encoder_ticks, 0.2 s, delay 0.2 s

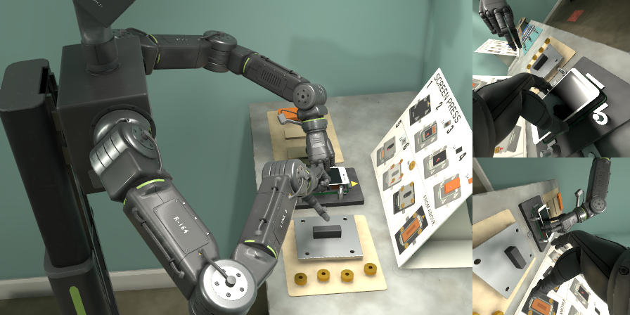R joints 41 61 -55 131 50 -50 -26, 465 -147 130, 56 -9 -82, 16 99 0, 81, tips 13 -11 103, 20 89 104, 5 90 105, -8 34 55, -18 33 50. L joints 68 33 -85 86 99 -53 -59, 514 45 48, 11 -1 -99, 15 99 1, 66, tips 13 -1 105, 20 -79 106, 5 -80 105, -8 -35 49, -18 -35 44. Torso joints 771. Base. Camera 143 -1103 992, 12 80 -59, 98 -19 -7
2510,2746,1423,3534,2612,1484,1752,81,13,-11,103,20,89,104,5,90,105,-8,34,55,-18,33,50,2821,2425,1077,3023,3173,1445,1381,66,13,-1,105,20,-79,106,5,-80,105,-8,-35,49,-18,-35,44,771,0,0,2048

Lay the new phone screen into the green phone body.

2510,2746,1423,3534,2612,1484,1752,81,13,-10,103,19,89,104,5,90,105,-8,34,55,-18,32,50,2812,2423,1074,3018,3170,1457,1372,52,13,-10,105,20,-75,106,5,-74,105,-8,-35,49,-18,-35,44,771,0,0,2048
